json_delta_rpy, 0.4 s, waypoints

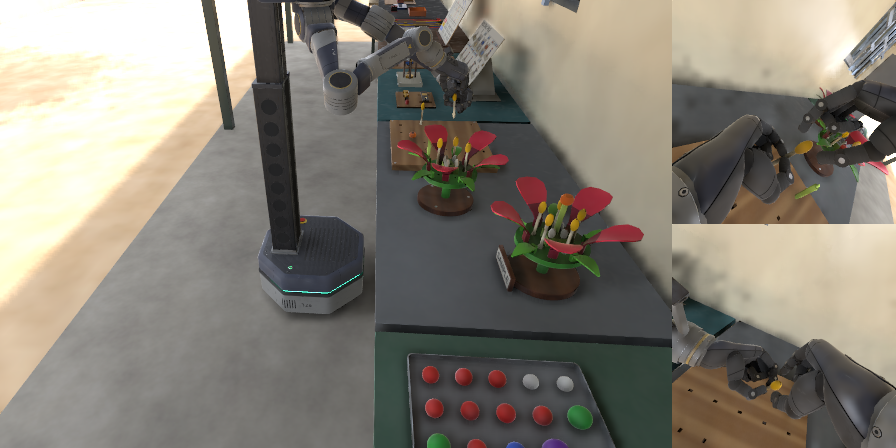R 531 -194 1059, 15 30 -94, 99 -1 15, 16, tips 15 25 124, 15 70 126, 6 44 75, -9 41 66, -21 39 60. L 539 -184 1000, -40 -85 -35, -91 40 7, 0, tips 18 -37 106, 19 -53 108, 6 -45 64, -10 -42 57, -22 -41 52. Base. Camera 272 -1591 1519, -8 81 -58, 100 9 -2

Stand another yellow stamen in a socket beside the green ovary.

{"right": {"position": {"x": 1.0, "y": 3.1, "z": -10.0}, "rotation": {"roll": 0.0, "pitch": -0.1, "yaw": 0.0}, "thumb": {"thumb_x": 0.1, "thumb_y": -0.8, "thumb_z": 0.0}, "index": {"index_x": -0.2, "index_y": 0.2, "index_z": 0.0}, "middle": {"middle_x": -0.1, "middle_y": 0.0, "middle_z": -0.5}, "ring": {"ring_x": 0.0, "ring_y": 0.0, "ring_z": -0.4}, "little": {"little_x": 0.3, "little_y": -0.2, "little_z": -0.7}}, "left": {"position": {"x": 0.0, "y": 0.1, "z": 0.1}, "thumb": {"thumb_x": 0.7, "thumb_y": -3.9, "thumb_z": -1.9}, "index": {"index_x": 0.6, "index_y": 3.6, "index_z": -1.9}, "middle": {"middle_x": 0.0, "middle_y": -0.2, "middle_z": 0.7}, "ring": {"ring_x": -0.2, "ring_y": -0.2, "ring_z": -0.3}, "little": {"little_x": 0.4, "little_y": 0.0, "little_z": 0.0}}, "base": {"forward": -0.2, "left": -0.2, "turn_left": 0.0}}
